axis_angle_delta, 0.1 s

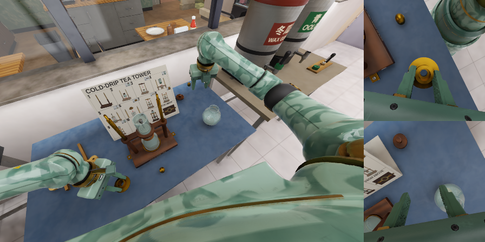R 563 -264 237, 19 -3 -98, -13 -99 1, 55. L 274 178 122, -15 -30 -94, -89 46 0, 31. Base. Camera 136 -23 636, 53 -18 -83, -33 -95 0

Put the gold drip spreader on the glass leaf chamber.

right position: 0.0 0.0 0.0
left position: 1.6 -1.3 2.8; rotation: -0.02 -0.05 1.00 9.5; gripper: 0.0
base: 0.0 0.0 0.0
